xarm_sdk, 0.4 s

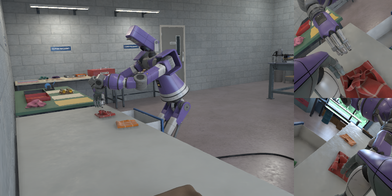R 526 -114 871, 0 14 -99, 0 99 14, 51, tips 15 14 124, 21 80 125, 4 80 125, -13 80 121. L 581 25 884, 0 9 -100, 0 100 9, 56, tips 15 -11 124, 21 -82 125, 4 -83 125, -13 -83 122. Base. Camera 1126 1773 1257, -47 -86 -18, -87 48 -5
right.set_servo_cartesian([526.1, -114.2, 871.1, 172.0, -0.3, -179.9])
right.set_gripper_position(455)
right.move_thumb(14.8, 13.7, 124.3)
right.move_index(21.2, 79.9, 125.3)
right.move_middle(3.7, 80.3, 125.3)
right.move_ring(-12.8, 80.1, 121.4)
left.set_servo_cartesian([580.8, 25.0, 883.7, 174.6, -0.1, 179.8])
left.set_gripper_position(498)
left.move_thumb(14.7, -11.3, 124.2)
left.move_index(21.4, -82.3, 125.1)
left.move_middle(4.2, -82.8, 125.2)
left.move_ring(-12.8, -83.0, 121.8)
base.move(0.0, 0.0, 0.0)

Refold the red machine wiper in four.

right.set_servo_cartesian([526.1, -114.1, 871.1, 172.0, -0.3, -179.9])
right.set_gripper_position(458)
right.move_thumb(14.8, 13.5, 124.3)
right.move_index(21.2, 80.1, 125.3)
right.move_middle(3.8, 80.0, 125.3)
right.move_ring(-12.8, 80.3, 121.4)
left.set_servo_cartesian([584.4, -2.5, 862.3, 170.3, 0.2, 179.8])
left.set_gripper_position(500)
left.move_thumb(14.7, -11.4, 124.2)
left.move_index(21.4, -82.5, 125.1)
left.move_middle(4.5, -82.1, 125.3)
left.move_ring(-12.7, -82.7, 121.8)
